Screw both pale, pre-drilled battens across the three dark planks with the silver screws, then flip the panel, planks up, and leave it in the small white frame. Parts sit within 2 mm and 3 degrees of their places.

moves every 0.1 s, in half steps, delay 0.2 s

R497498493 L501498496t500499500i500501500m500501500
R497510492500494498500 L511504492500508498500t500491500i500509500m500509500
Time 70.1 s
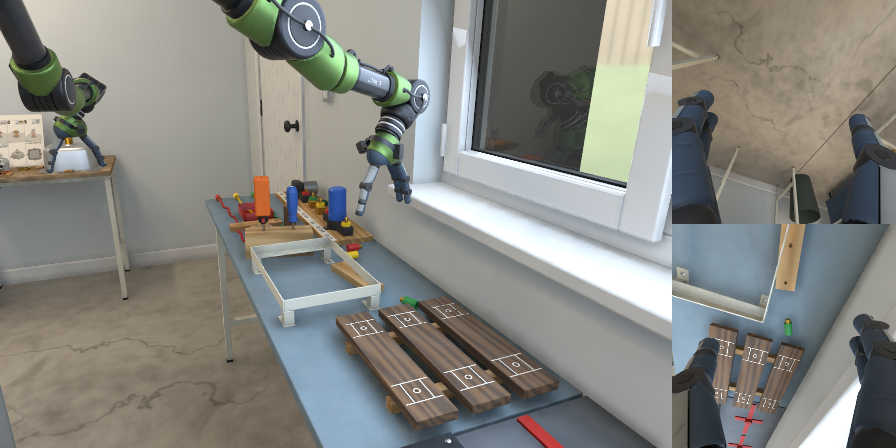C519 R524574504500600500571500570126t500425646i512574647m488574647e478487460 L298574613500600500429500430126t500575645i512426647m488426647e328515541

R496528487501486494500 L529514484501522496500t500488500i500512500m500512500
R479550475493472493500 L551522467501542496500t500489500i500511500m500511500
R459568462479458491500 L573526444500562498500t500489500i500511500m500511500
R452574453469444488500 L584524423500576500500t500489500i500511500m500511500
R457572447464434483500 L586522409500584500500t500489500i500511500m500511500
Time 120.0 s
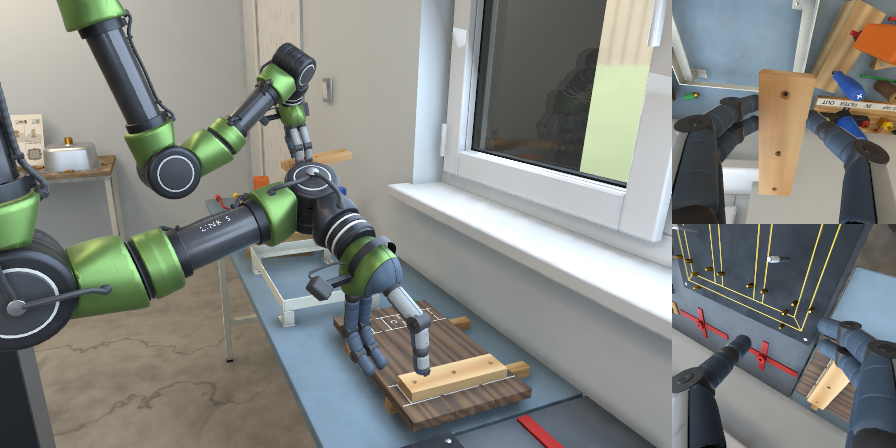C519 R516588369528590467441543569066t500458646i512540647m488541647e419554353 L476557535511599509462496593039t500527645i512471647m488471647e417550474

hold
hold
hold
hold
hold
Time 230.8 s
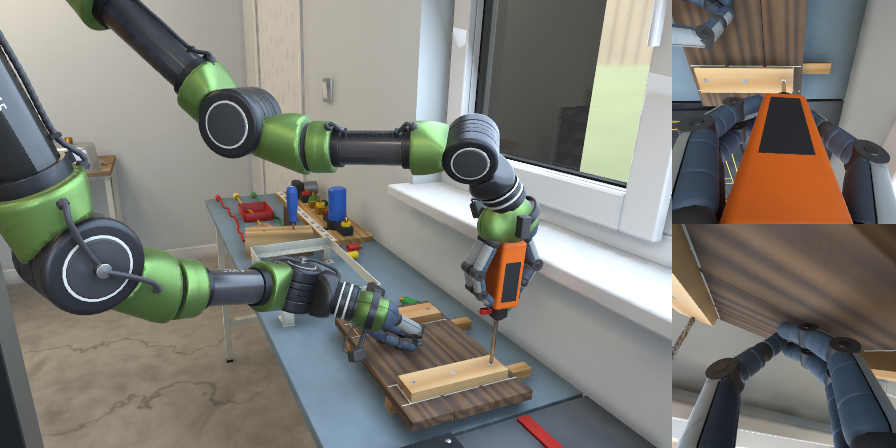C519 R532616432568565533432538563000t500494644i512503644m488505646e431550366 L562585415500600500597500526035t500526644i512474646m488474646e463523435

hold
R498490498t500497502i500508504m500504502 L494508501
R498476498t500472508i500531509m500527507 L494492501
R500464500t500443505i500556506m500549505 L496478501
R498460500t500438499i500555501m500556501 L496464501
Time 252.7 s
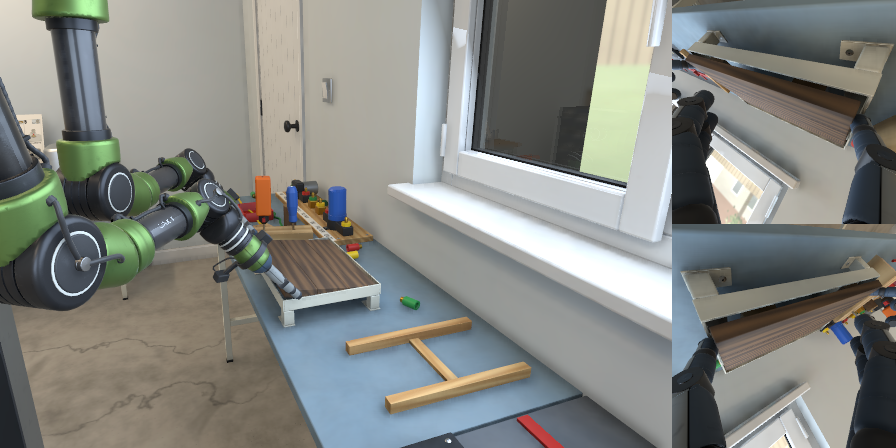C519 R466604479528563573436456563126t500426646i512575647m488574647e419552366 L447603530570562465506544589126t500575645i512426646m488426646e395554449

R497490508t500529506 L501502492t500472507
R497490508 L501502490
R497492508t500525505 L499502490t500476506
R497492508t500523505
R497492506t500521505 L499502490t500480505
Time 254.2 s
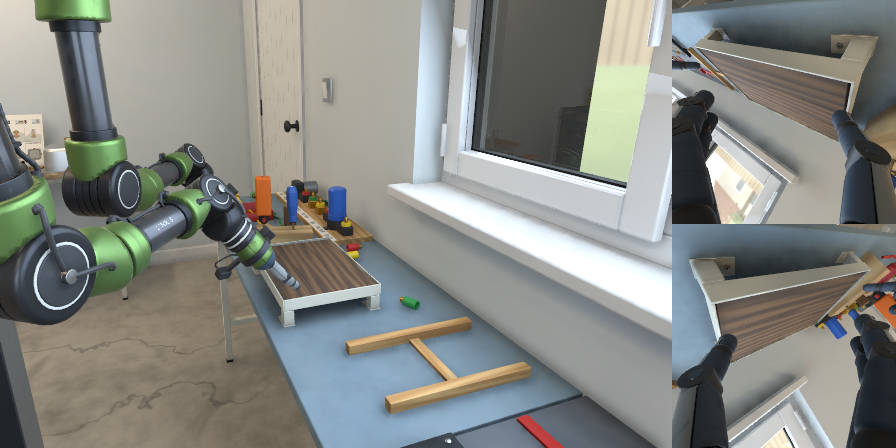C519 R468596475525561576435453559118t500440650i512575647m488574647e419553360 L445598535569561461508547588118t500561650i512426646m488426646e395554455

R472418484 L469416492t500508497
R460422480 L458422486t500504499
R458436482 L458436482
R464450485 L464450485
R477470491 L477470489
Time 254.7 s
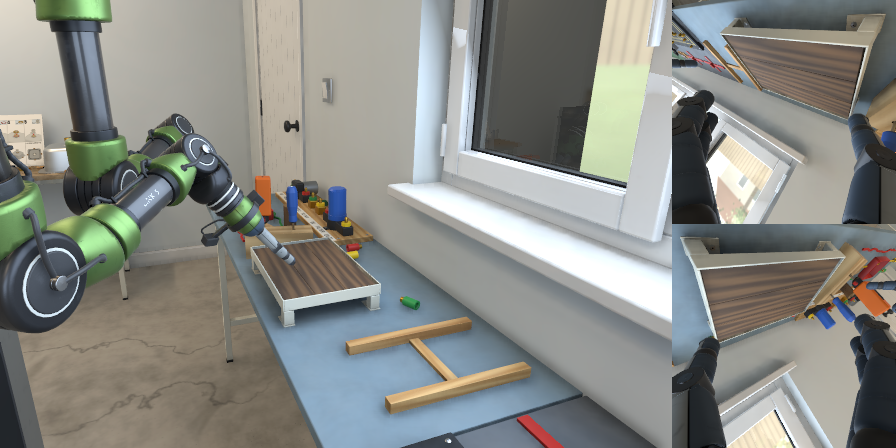C519 R463580472525561576435453559126t500425646i512575647m488574647e418553358 L439581534569561462508547588126t500575646i512426646m488426646e395554455

R489486494 L489486494
hold
hold
hold
hold
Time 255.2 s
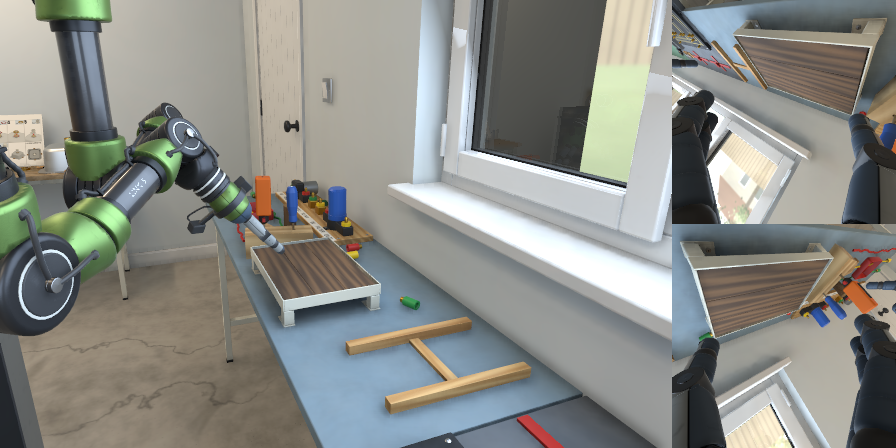C519 R459575471525561576435453559126t500425646i512575647m488574647e417553357 L436577532569561461508547588126t500575646i512426646m488426646e396554454

hold
hold
L499498496
hold
hold
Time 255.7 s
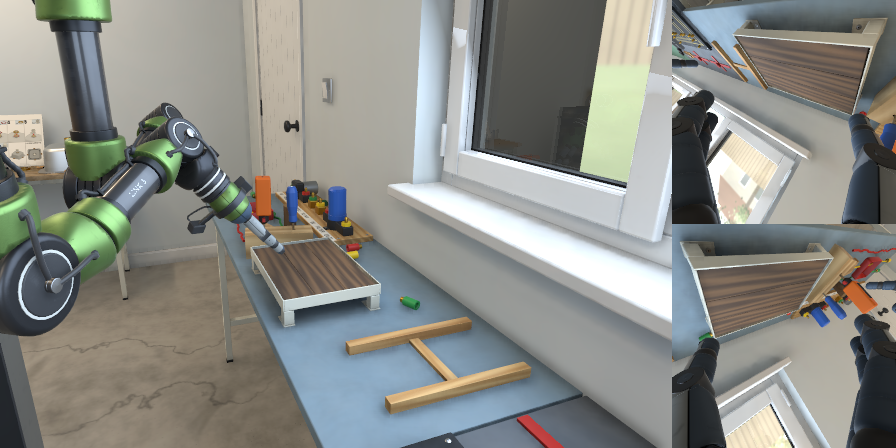C519 R459575471525560576435453559126t500425646i512575647m488574647e417553357 L436577532569560461508547588126t500575646i512426646m488426646e396554454

hold
hold
hold
hold
hold
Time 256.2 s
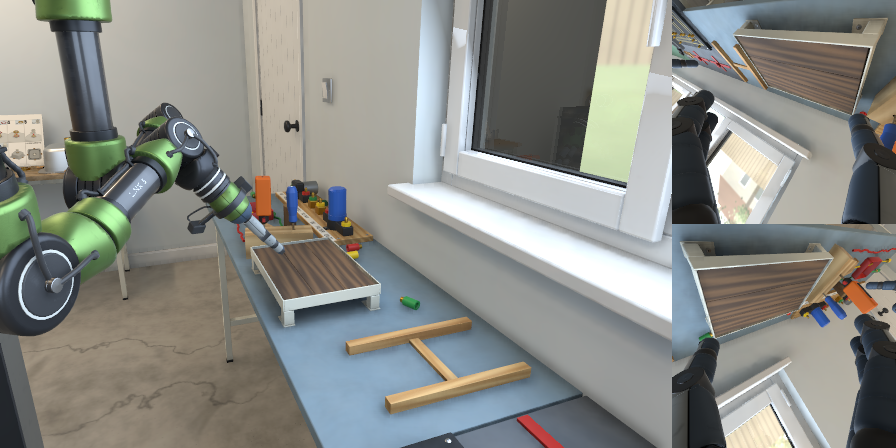C519 R459575471525560576435453559126t500425646i512575647m488574647e417553357 L436577532569560461508547588126t500575646i512426646m488426646e396554454

done
